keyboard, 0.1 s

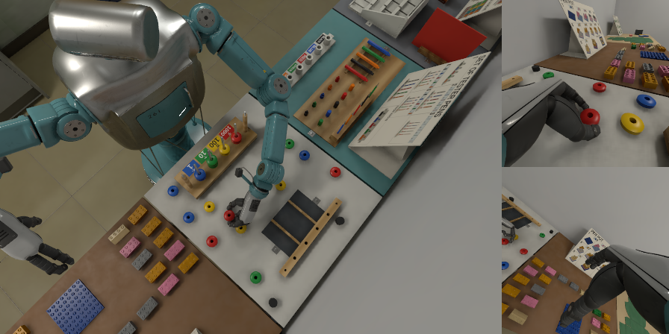R -415 664 46, 0 100 0, 68 0 -73, 96, tips 15 -12 123, 21 106 124, 4 106 125. L -63 1048 161, -64 77 -5, -7 0 100, 22, tips 15 -20 124, 15 -71 126, 6 -44 74. Base. Camera 1882, 1 95 31, 100 -1 0

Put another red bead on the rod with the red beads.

L> x16 thumb 0 -5 -1 index 0 3 -1 middle 0 0 -3
